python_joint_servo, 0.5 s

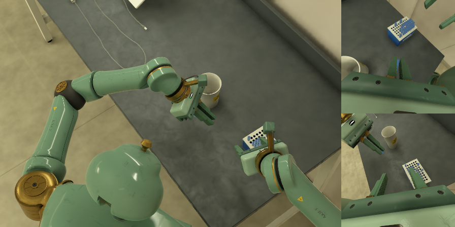R joints 116 76 -71 141 -108 78 7, 449 -196 171, 52 47 -71, 66 -75 0, 60. L joints 96 21 -64 100 -111 86 -35, 510 -58 121, 0 -66 -75, -100 -5 4, 8. Torso joints 187. Camera -81 -293 1311, 42 25 -87, 39 -92 -8
right.servo_j([2.029, 1.330, -1.248, 2.461, -1.880, 1.356, 0.120])
right.gripper.move(0.060)
left.servo_j([1.682, 0.373, -1.125, 1.752, -1.936, 1.505, -0.612])
left.gripper.move(0.008)
torso.move(0.187)

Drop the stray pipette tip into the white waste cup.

right.servo_j([2.029, 1.331, -1.247, 2.461, -1.879, 1.355, 0.118])
left.servo_j([1.944, 0.216, -1.314, 1.234, -1.982, 1.707, -0.746])
